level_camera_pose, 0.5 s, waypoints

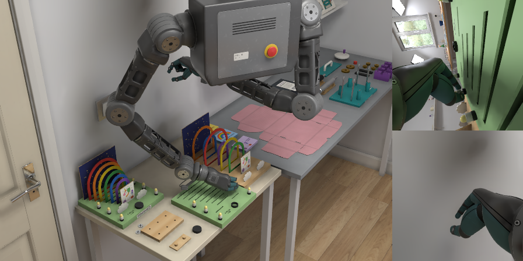R -119 841 1910, -74 61 27, -44 -75 49, 11, tips 15 29 124, 15 65 126, 6 44 74, -10 40 66. L 117 1203 1639, 65 50 57, -67 4 74, 2, tips 16 -34 124, 16 -58 126, 7 -44 67, -10 -42 59. Base. Camera 1244, -1 50 87, 100 3 0
R470710727426561527456425549011t500500500i500500500m500500500r500500500 L529801660565550557433504574002t500500500i500500500m500500500r500500500 B500500500

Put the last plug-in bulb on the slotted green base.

R470710727426561527456425549012r500500499 L529801660566550556433504574000t501496499i500504499r500500499
